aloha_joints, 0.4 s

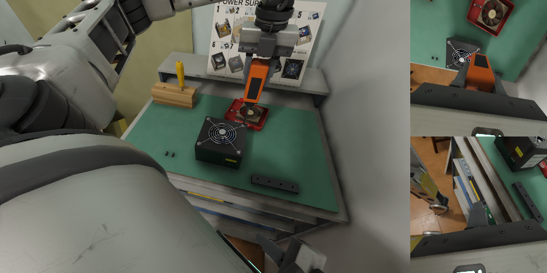R joints -28 9 -17 131 -136 74 -97, 231 -13 29, 17 76 -63, 86 20 47, 0. L joints 98 47 -84 96 -82 101 -100, 458 220 274, -1 -1 -100, 50 -87 0, 42. Torso joints 479. Base. Head 44 51. Camera 94 52 506, 46 44 -78, 69 -72 0
[1.711, 0.821, -1.470, 1.681, -1.437, 1.760, -1.745, 0.38, -0.496, 0.164, -0.294, 2.287, -2.382, 1.291, -1.700, 0.00, 0.479, 0.000, 0.000, 0.000, 0.766, 0.889]

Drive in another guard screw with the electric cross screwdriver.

[1.695, 0.827, -1.478, 1.687, -1.449, 1.742, -1.748, 0.29, -0.492, 0.162, -0.295, 2.286, -2.383, 1.295, -1.697, 0.00, 0.478, 0.000, 0.000, 0.000, 0.764, 0.888]
